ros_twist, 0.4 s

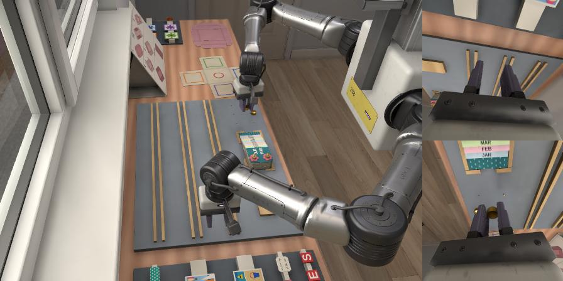R 405 -181 99, 0 0 -100, 98 19 0, 19. L 553 317 114, 0 0 -100, 100 5 0, 35. Base. Camera 638 891 894, -8 -74 -66, -100 8 3

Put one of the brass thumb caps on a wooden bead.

right_twist: {linear: {x: 0.004, y: 0.228, z: 0.007}, angular: {x: 0.00, y: 0.01, z: 1.00}}
right_gripper: {position: 0.010}
left_twist: {linear: {x: 0.000, y: 0.000, z: 0.000}, angular: {x: 0.00, y: 0.00, z: 0.00}}
left_gripper: {position: 0.035}
cmd_vel: {linear: {x: 0.000, y: 0.000}, angular: {z: 0.000}}
